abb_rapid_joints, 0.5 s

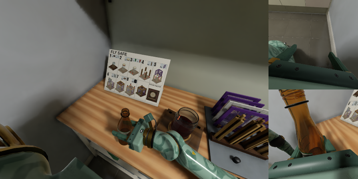R joints 47 14 -77 108 -126 30 -21, 314 197 940, -4 97 -23, 99 1 -12, 58. L joints -5 25 -55 40 70 -64 17, -97 336 468, -71 -1 -71, 12 98 -13, 110. Torso joints 311. Base. Head 28 42. Camera 150 40 1354, 66 35 -67, 47 -88 0
T_ROB_R: MoveAbsJ [47.3,13.8,-77.4,108.1,-125.9,30.2,-20.8], vmax, fine, tool0;
T_ROB_R: g_MoveTo 57.8;
T_ROB_L: MoveAbsJ [-5.0,25.4,-54.7,39.8,70.0,-63.6,17.0], vmax, fine, tool0;
T_ROB_L: g_MoveTo 110.0;
Set_torso [311.4];
Set_base [0.0,0.0,0.0];
Set_head [27.9,42.0];

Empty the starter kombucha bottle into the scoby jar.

T_ROB_R: MoveAbsJ [41.6,33.1,-72.0,116.4,-97.1,25.5,-27.4], vmax, fine, tool0;
T_ROB_R: g_MoveTo 47.8;
T_ROB_L: MoveAbsJ [-5.0,25.4,-54.7,39.8,69.9,-63.6,17.0], vmax, fine, tool0;
